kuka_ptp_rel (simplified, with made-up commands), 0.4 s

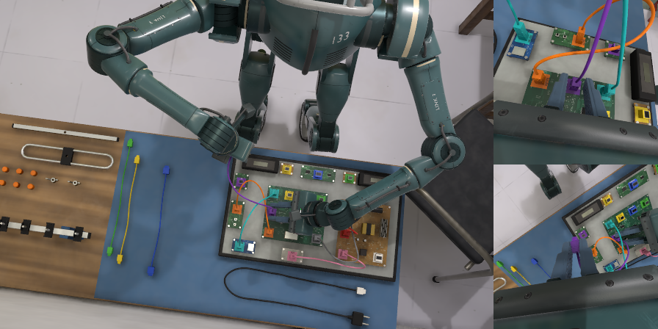R joints 119 45 -103 111 -58 86 81, 382 -146 243, -12 15 -98, 32 94 10, 13. L joints 70 29 -84 84 109 -48 128, 500 -22 56, -1 -75 -66, -100 1 0, 26. Torso joints 316. Base. Camera 666 -87 1420, -21 -2 -98, -14 99 1

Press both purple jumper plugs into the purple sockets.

R: PTP_REL {A1 -0.12, A2 0.11, A3 -0.04, A4 0.44, A5 -0.56, A6 -0.50, A7 -0.05}
R: GRIP(0.0)
L: PTP_REL {A1 2.42, A2 1.40, A3 0.71, A4 1.99, A5 0.27, A6 -2.09, A7 2.34}
